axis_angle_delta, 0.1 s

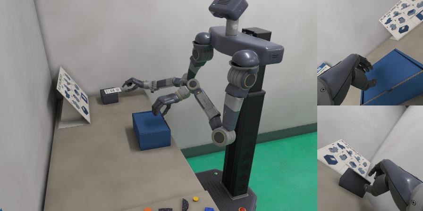R 509 -602 58, 91 -4 -42, 42 3 91, 16, tips 15 25 125, 15 68 126, 6 44 74, -10 40 66, -21 39 60. L 417 -14 138, 41 -1 -91, -91 6 -41, 31, tips 15 -24 125, 21 -69 125, 4 -70 125, -12 -70 122, -27 -73 109. Base. Camera 747 1167 816, -24 -86 -46, -96 28 -2

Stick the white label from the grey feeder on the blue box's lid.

right position: 0.1 0.0 0.0; rotation: -0.24 0.97 0.00 0.5; index: -0.1 0.0 0.0; middle: 0.0 0.0 0.0; ring: 0.0 0.0 0.0; little: 0.0 0.0 0.0
left position: 0.0 0.0 0.0; gripper: 3.1; thumb: 0.0 0.0 0.0; index: 0.0 0.0 0.0; middle: 0.0 0.0 0.0; ring: 0.0 0.0 0.0; little: 0.0 0.0 0.0
base: 0.0 0.0 0.0
